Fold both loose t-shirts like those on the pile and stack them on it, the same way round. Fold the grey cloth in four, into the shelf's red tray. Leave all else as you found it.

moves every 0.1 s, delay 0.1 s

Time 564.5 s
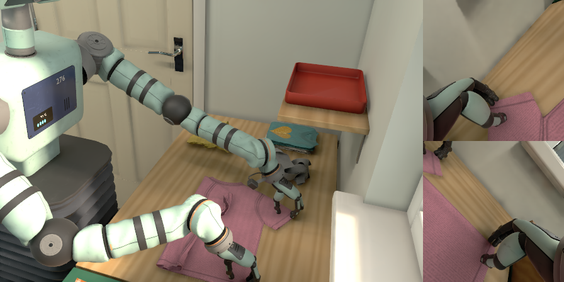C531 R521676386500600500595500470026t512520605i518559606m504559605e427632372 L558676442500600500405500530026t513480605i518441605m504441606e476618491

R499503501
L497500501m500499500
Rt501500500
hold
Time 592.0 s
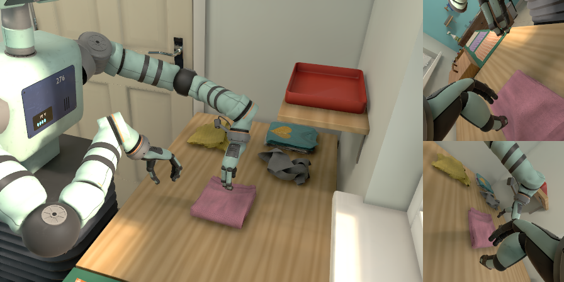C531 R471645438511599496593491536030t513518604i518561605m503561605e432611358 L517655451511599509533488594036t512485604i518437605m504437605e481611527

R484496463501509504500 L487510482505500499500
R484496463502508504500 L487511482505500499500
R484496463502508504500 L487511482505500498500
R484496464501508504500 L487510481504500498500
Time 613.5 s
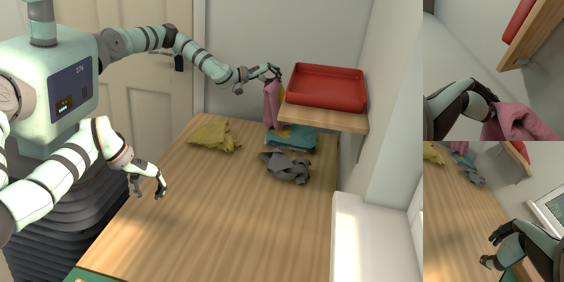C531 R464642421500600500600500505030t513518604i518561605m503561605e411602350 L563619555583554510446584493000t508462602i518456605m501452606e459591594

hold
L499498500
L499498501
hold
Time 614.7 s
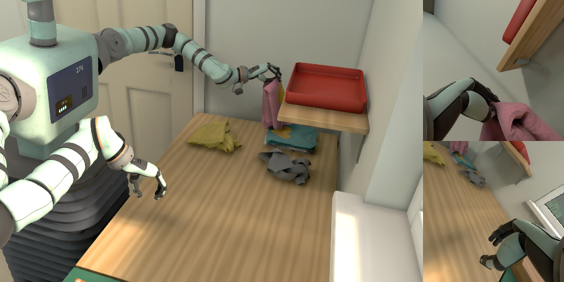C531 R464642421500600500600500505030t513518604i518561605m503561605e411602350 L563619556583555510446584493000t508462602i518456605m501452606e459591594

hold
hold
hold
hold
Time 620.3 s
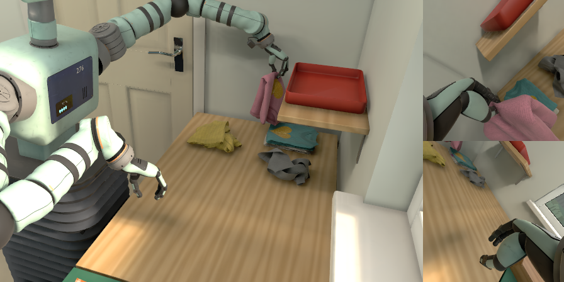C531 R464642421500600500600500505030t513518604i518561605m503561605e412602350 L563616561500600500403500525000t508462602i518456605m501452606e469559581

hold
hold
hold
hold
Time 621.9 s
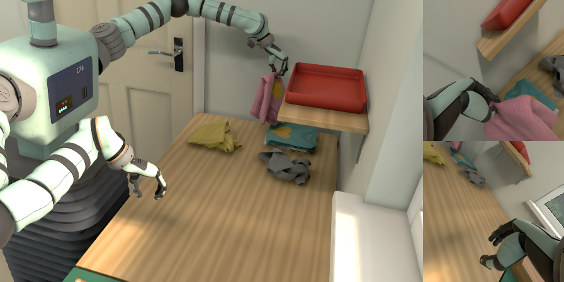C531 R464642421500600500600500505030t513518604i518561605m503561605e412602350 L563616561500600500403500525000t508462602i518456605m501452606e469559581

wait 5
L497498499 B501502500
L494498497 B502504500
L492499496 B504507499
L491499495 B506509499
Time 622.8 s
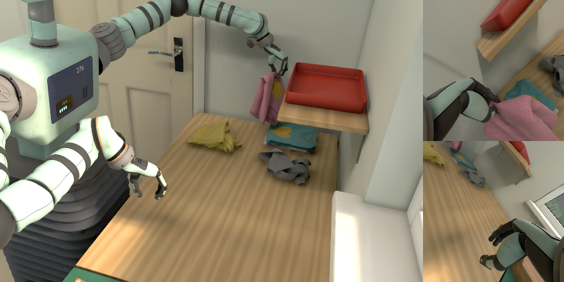C531 R465642421500600500600500505030t513518604i518561605m503561605e412602351 L563616561500600500403500525000t508462602i518456605m501452606e469559582

L491499494 B506510499
L491499493 B506510499
L490497494 B506509500
L491497495 B504507500
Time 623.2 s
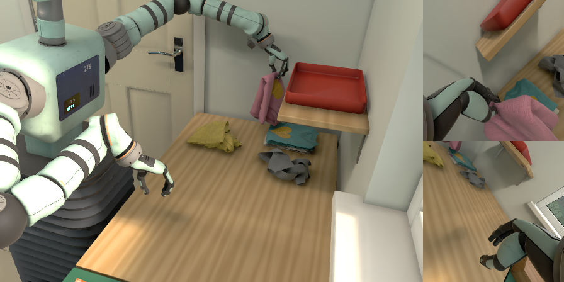C531 R469642425500600500600500505030t513518604i518561605m503561605e415602354 L563616561500600500403500525000t508462602i518456605m501452606e471557587

L494497496 B502505500
hold
L497497498
hold
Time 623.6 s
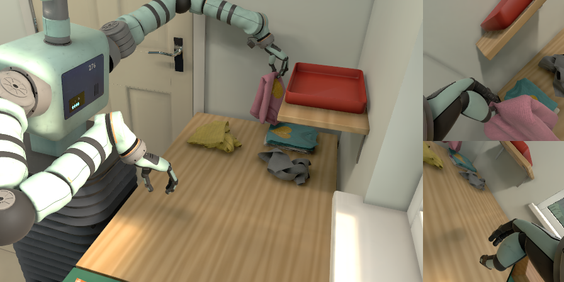C531 R470642427500600499600500505030t513518604i518561605m503561605e417602356 L563616562500600500403500525000t508462602i518456605m501452606e471557590

hold
hold
hold
L501499499499499496500
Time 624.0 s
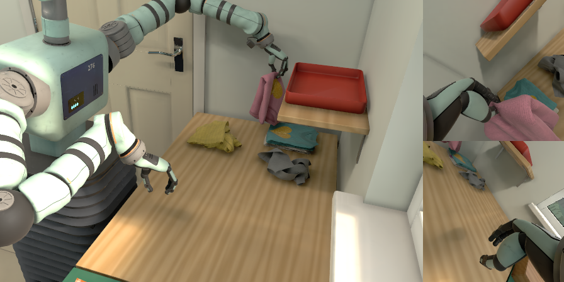C531 R470642426500600500600500505030t513518604i518561605m503561605e417602356 L563616562500600500403500525000t508462602i518456605m501452606e472557590

L504499498498499492500
L505499498498499491500
L505500498498498491500
L506501498498498491500
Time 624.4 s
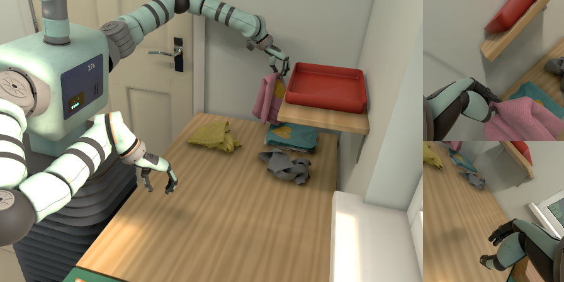C531 R470642426500600500600500505030t513518604i518561605m503561605e417602356 L565616561510600498403510524000t508462602i518456605m501452606e471558591

L506501498498498491500
L505500498498498492500
L505500498498498491500
L505500498499498491500
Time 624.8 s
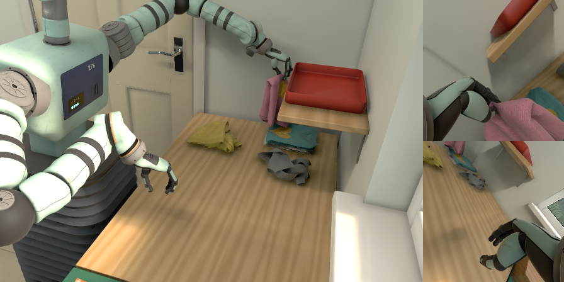C531 R470642426500600500600500505030t513518604i518561605m503561605e417602356 L569618560523597495405523520000t508462602i518456605m501452606e470558591

L505500498498499491500
L505500497498499491500
L505501498498498491500
L506501498498498491500
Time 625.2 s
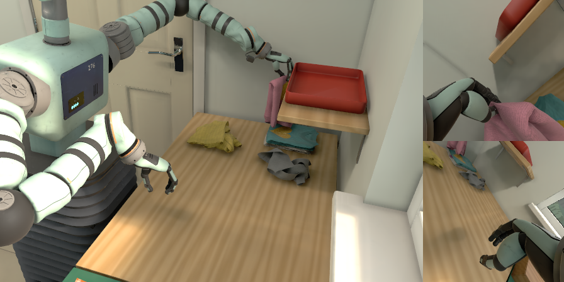C531 R470642426500600500600500505030t513518604i518561605m503561605e417602356 L572618559536593493408536518000t508462602i518456605m501452606e471561592

L507500498498499491500
L513500496499499493500
L520500493499498494500
L523501492499498495500
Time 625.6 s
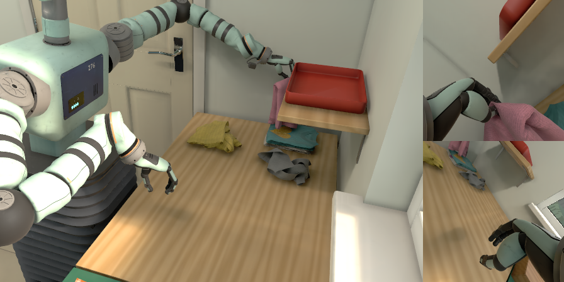C531 R470642426500600500600500505030t513518604i518561605m503561605e417602356 L577620558547588492413547515000t508462602i518456605m501452606e472567593

L524501492500498495500
L523500492500498495500
L521500493499498495500
L512499495
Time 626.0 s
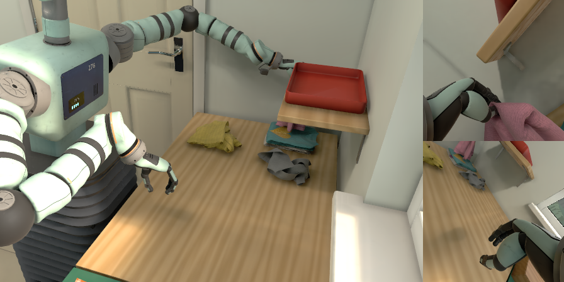C531 R470642426500600500600500505030t513518604i518561605m503561605e417602356 L588621555553585493416553512000t508462602i518456605m501452606e480574587

hold
hold
L498498500
hold
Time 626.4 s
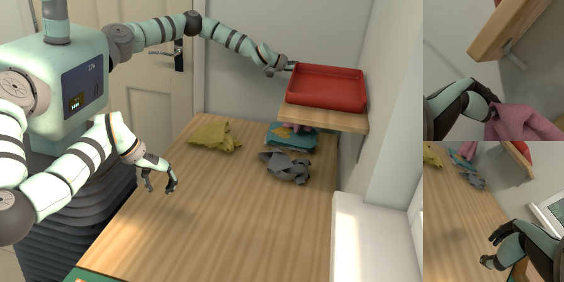C531 R470642426500600500600500505030t513518604i518561605m503561605e417602356 L592621554555583492418556511000t508462602i518456605m501452606e482576585

hold
hold
hold
hold
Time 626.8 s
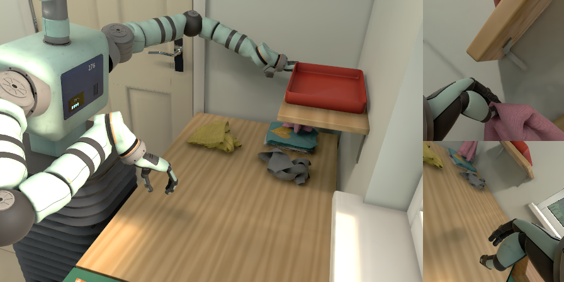C531 R470642426500600500600500505030t513518604i518561605m503561605e417602356 L592621554555583493418556511000t508462602i518456605m501452606e482576585

hold
hold
hold
hold
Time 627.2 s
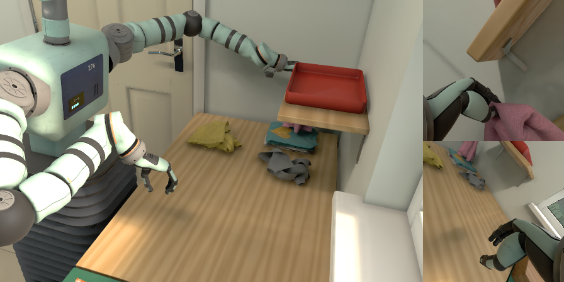C531 R470642426500600500600500505030t513518604i518561605m503561605e417602356 L592621554555583493418556511000t508462602i518456605m501452606e482576585

hold
hold
L499497499500500499500
L503496498500501497500
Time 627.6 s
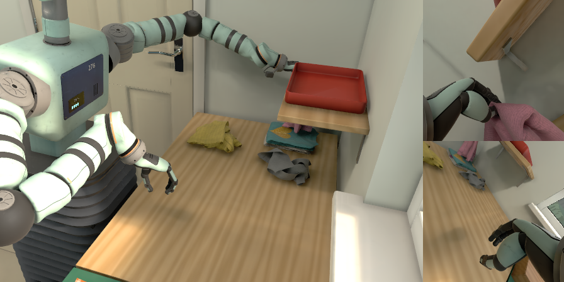C531 R470642426500600500600500505030t513518604i518561605m503561605e417602356 L592621554555583493418556511000t508462602i518456605m501452606e482576585

L507496498500501495500
L509496498499500494500
L509496498499500494500
L509495499499501493500
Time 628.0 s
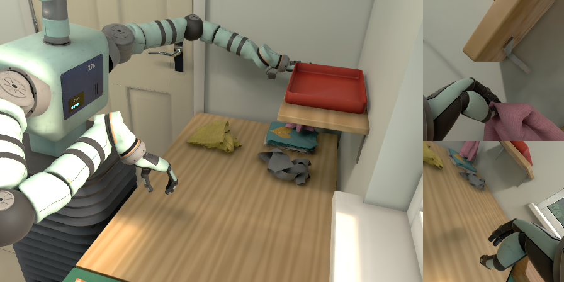C531 R470642426500600500600500505030t513518604i518561605m503561605e417602356 L595620553560579491421561511000t508462602i518456605m501452606e483581584

L509495498499501494500
L510497498499500496500
L512498496
L513498494
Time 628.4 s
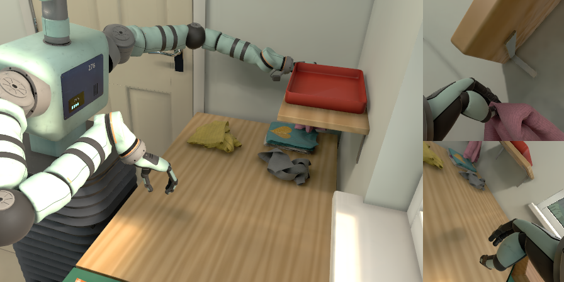C531 R470642426500600500600500505030t513518604i518561605m503561605e417602356 L601619553566574490426567511000t508462602i518456605m501452606e485588581

L513497494
L513497494500500499500
L512497494
L512498495
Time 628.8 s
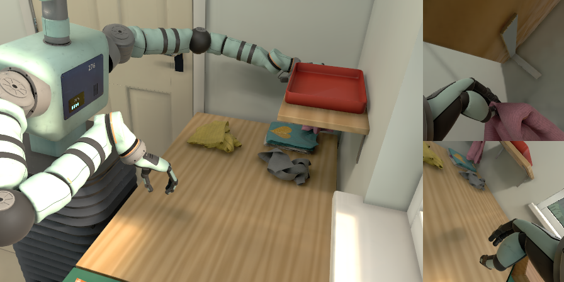C531 R470642426500600500600500505030t513518604i518561605m503561605e417602356 L607619551566574489427567511000t508462602i518456605m501452606e490589573

L512497495500500499500
L506497497
L500498499500499499500
hold
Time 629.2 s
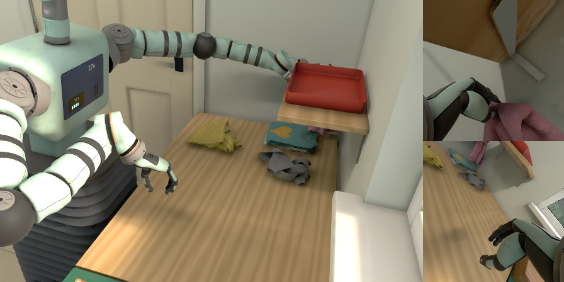C531 R470642426500600500600500505030t513518604i518561605m503561605e417602356 L613619549567574489427568511000t508462602i518456605m501452606e494591564

hold
hold
hold
L497497499
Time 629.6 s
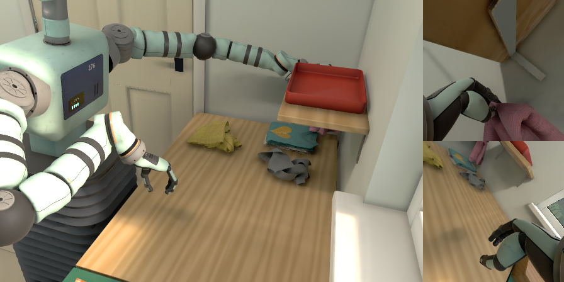C531 R470642426500600500600500505030t513518604i518561605m503561605e417602356 L613619549567573490428568510000t508462602i518456605m501452606e494591564

L497497499
hold
hold
hold
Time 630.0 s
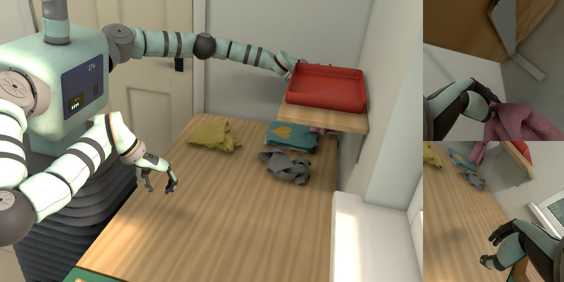C531 R470642426500600500600500505030t513518604i518561605m503561605e417602356 L613619549567573490428568510000t508462602i518456605m501452606e494591564

hold
hold
hold
hold
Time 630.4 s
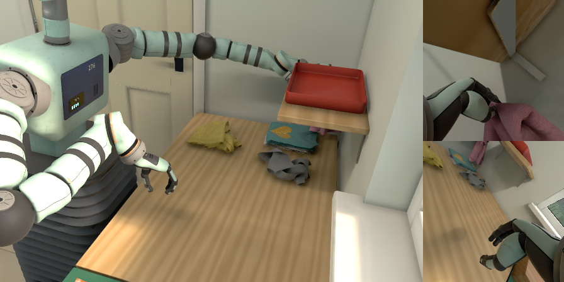C531 R470642426500600500600500505030t513518604i518561605m503561605e417602356 L613619549567573490428568510000t508462602i518456605m501452606e494591564

hold
hold
hold
hold
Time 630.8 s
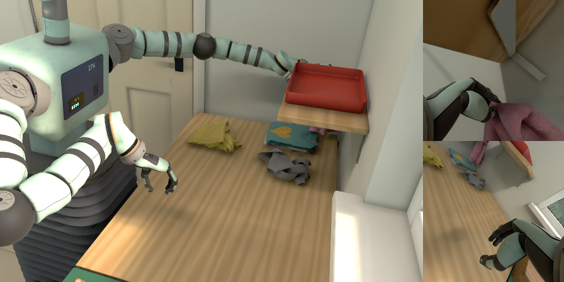C531 R470642426500600500600500505030t513518604i518561605m503561605e417602356 L613619549567573490428568510000t508462602i518456605m501452606e494591564

L497499499
L495504499
L493509500501499501500
L492511501
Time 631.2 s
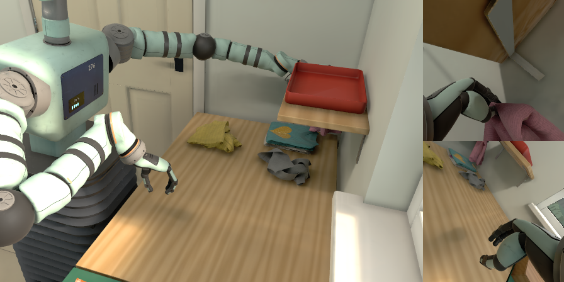C531 R470642426500600500600500505030t513518604i518561605m503561605e417602356 L612621549567573490428568510000t508462602i518456605m501452606e494592565

L492511501500499501500
L490511500500499502500
L487509499500499503500
L485509500500498503500e495496511
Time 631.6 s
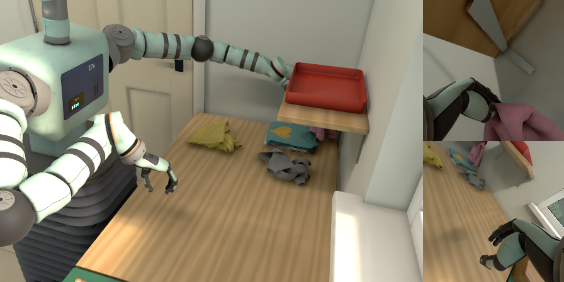C531 R470642426500600500600500505030t513518604i518561605m503561605e417602356 L609626549566575491426566510000t508462602i518456605m501452606e492595568

L485509500500498503500e496496510
L486509500501499503500e496498508
L486510500501499503500e496498507
L487509500500499504500
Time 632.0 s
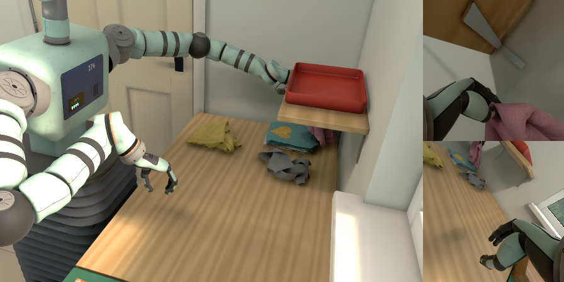C531 R470642426500600500600500505030t513518604i518561605m503561605e417602356 L603632549562578493423563508000t508462602i518456605m501452606e489593574

L487509500500500505500
L487508500501500506500
L486508499501500506500
L487508500501500506500
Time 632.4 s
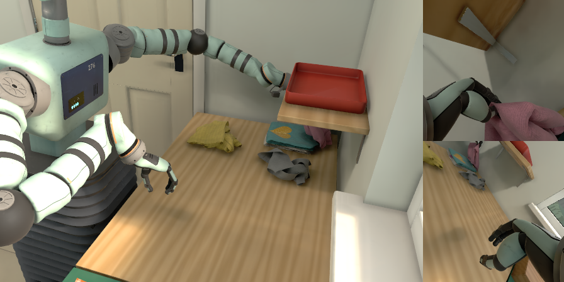C531 R470642426500600500600500505030t513518604i518561605m503561605e417602356 L598637549557582495418557508000t508462602i518456605m501452606e487590577

L487508500500500506500
L487508500500500506500
L487508500501500505500
L487509500501500505500
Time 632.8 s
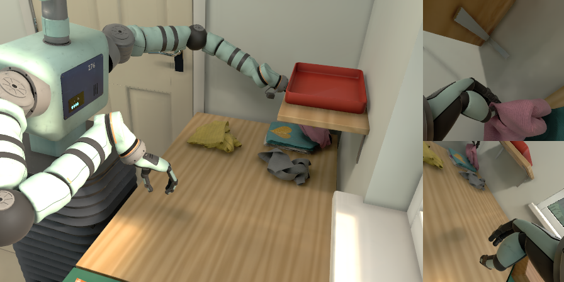C531 R470642426500600500600500505030t513518604i518561605m503561605e417602356 L592641549549587495413549508000t508462602i518456605m501452606e486587579

L487509502501500506500
L487509502501500506500
L487509501500500506500
L487509501500500506500
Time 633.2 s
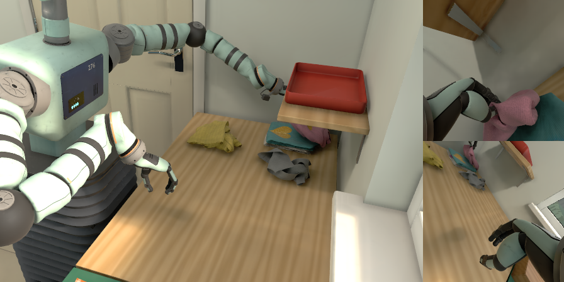C531 R470642426500600500600500505030t513518604i518561605m503561605e417602356 L587646550542591496410542509000t508462602i518456605m501452606e485585581

L486509502501500506500
L486508502501500506500
L487508501500500506500
L487509502500500506500
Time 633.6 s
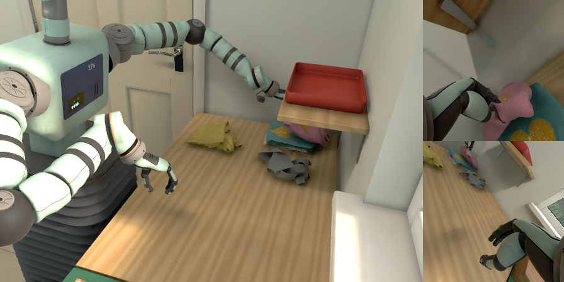C531 R470642426500600500600500505030t513518604i518561605m503561605e417602356 L581651551533594497406534509000t508462602i518456605m501452606e485583582

L487509504501500506500
L487508504501500506500
L487508503501500506500
L487508503501500506500
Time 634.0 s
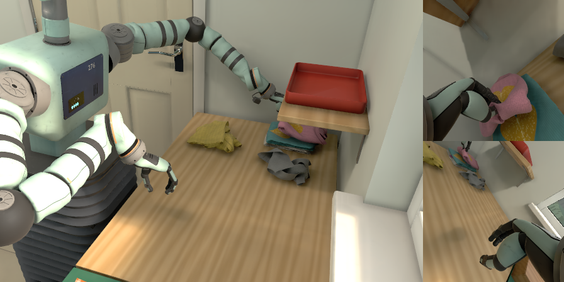C531 R470642426500600500600500505030t513518604i518561605m503561605e417602356 L575656552525597497404525509000t508462602i518456605m501452606e484581582

L487508504501500506500
L487508504501500506500e502495497
L488507503500500505500e503495496
L489506503500500504500
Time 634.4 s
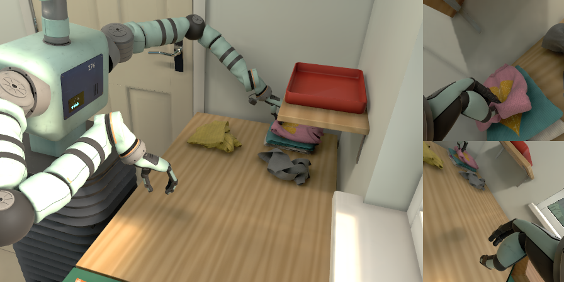C531 R470642426500600500600500505030t513518604i518561605m503561605e417602356 L570661554516599499402516510000t508462602i518456605m501452606e484579582

L490505502501500504500
L492503501
L496500500
hold
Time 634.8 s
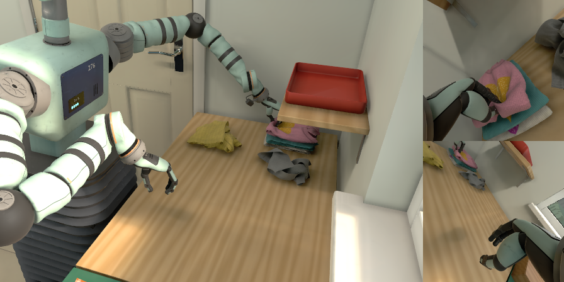C531 R470642426500600500600500505030t513518604i518561605m503561605e417602356 L566663555511599499401511510000t508462602i518456605m501452606e484577582

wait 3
L499499500
hold
hold
L499498499
hold
hold
L496500499499501497500
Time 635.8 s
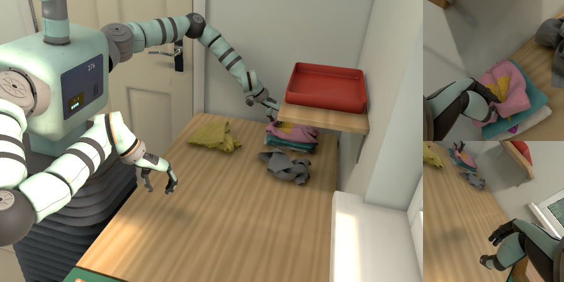C531 R470642426500600500600500505030t513518604i518561605m503561605e417602356 L566664555510599499401511510000t508462602i518456605m501452606e485578582

L495501499499501494500
L494501499499501494500
L494500499499501494500
L495500499499501493500
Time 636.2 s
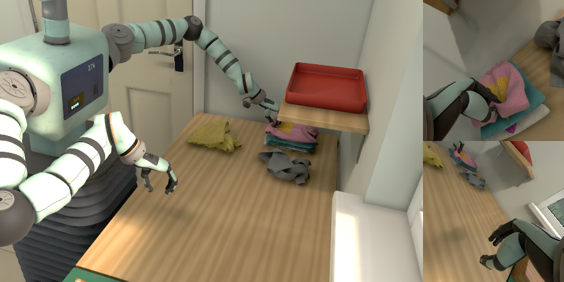C531 R470642426500600500600500505030t513518604i518561605m503561605e417602356 L565665554517599498402517511000t508462602i518456605m501452606e482581585

L495501499499501493500
L494501498499501493500
L495500498499501493500
L496499499t507484493i499513494m502509496
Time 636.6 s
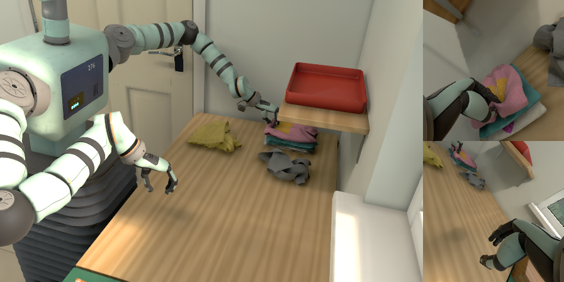C531 R470642426500600500600500505030t513518604i518561605m503561605e417602356 L564665554527596497405527512000t508462602i518456605m501452606e478587590

L497499500500500498500t506497499i499503498m502504498
L497499500t505508502i500494500m502498499
L497498500t506508503m502500499
L497498500499500499500t507513503i501491501m501495500
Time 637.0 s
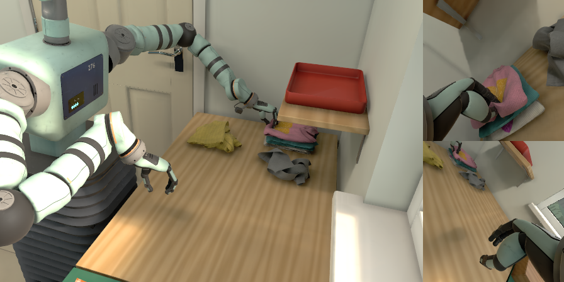C531 R470642426500600500600500505030t513518604i518561605m503561605e417602356 L563665554531595496406532512000t508464602i517454605m503451606e476589591

Lm500497500
L497498501500500499500t504512500i500494500m500494500
Lt502507500i500499500m500498500
L498498500500500499500t500506500i500496500m500495500
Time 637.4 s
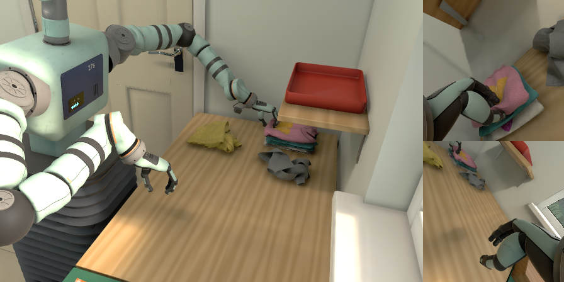C531 R470642426500600500600500505030t513518604i518561605m503561605e417602356 L562665554532595496406533512017t514477605i518446605m503447605e475589592

L498498500t498500500i500497500
L497498501500500499500t498502500i500494500m500494500
L497497501t498499500i500498500m500497500
L496490501500500502500t499504500i500495500m500494500
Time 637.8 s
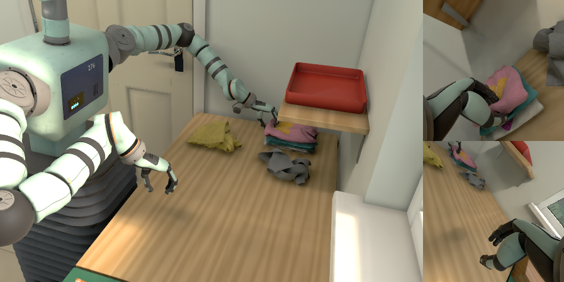C531 R470642426500600500600500505030t513518604i518561605m503561605e417602356 L561665554534594496407534512026t514481605i518442605m503442605e474589593

L495484501501500504500t499501500i500498500m500498500
L494482501501500505500t500505500i500494500m500494500
L493481500501501506500t500504500m500496500
L491480501501501506500
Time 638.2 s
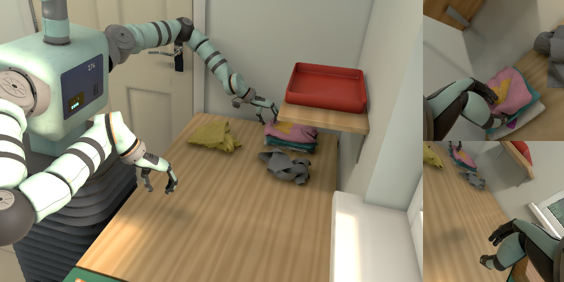C531 R470642426500600500600500505030t513518604i518561605m503561605e417602356 L560660555529596496405529512033t513483605i518438605m503438605e474583594

L489479500501502506500
L487479500501503506500
L487479500501503506500
L488478500501503506500e493479501
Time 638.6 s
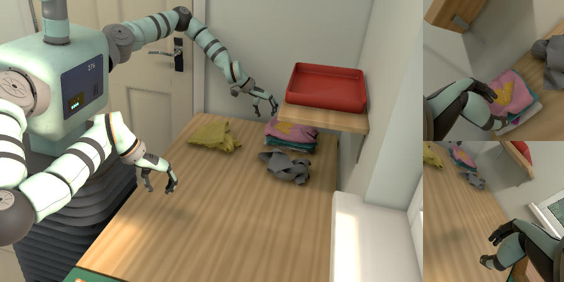C531 R470642426500600500600500505030t513518604i518561605m503561605e417602356 L555652555520598497403520516039t513486605i518434605m503434605e471574595

L488478500501503505500e494483501
L488479500501503505500e493487502
L488481500501502506500
L492488500
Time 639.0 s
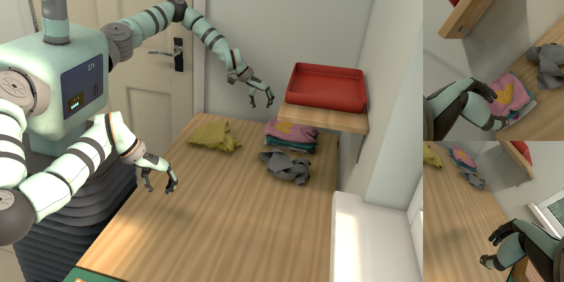C531 R470642426500600500600500505030t513518604i518561605m503561605e417602356 L550643555512599498403512520040t513487605i518434605m503434605e467566596

L497494500500501501500
hold
hold
L506508499499501497500
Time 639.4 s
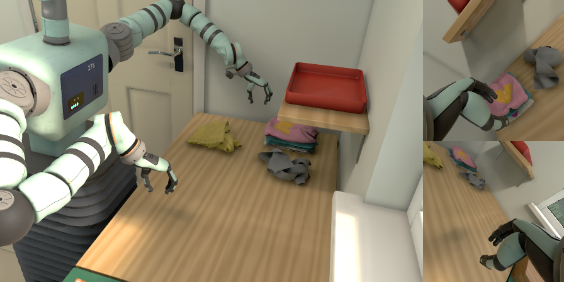C531 R470642426500600500600500505030t513518604i518561605m503561605e417602356 L548640556509600498403509522040t513487605i518434605m503434605e466564597

L513516499499502494500
L516519499498502492500
L516519499498502492500
L515519499498502493500
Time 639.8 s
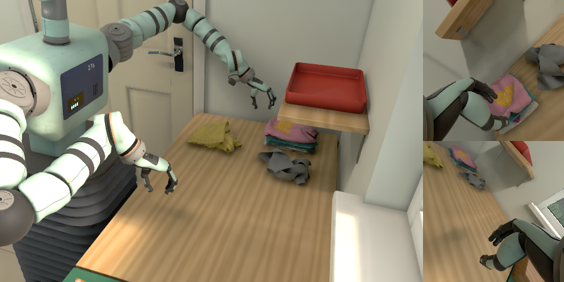C531 R470642426500600500600500505030t513518604i518561605m503561605e417602356 L553646555516599496404516524040t513487605i518434605m503434605e470568595

L514518498498502492500
L511516498498502492500
L509514498498502492500
L508513497498502492500
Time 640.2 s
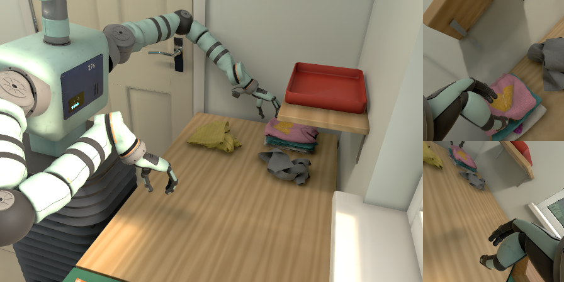C531 R470642426500600500600500505030t513518604i518561605m503561605e417602356 L560655555526596492407527526040t513487605i518434605m503434605e473579594

L507513497498502492500
L504510499
L501507500499500498500
L499505499
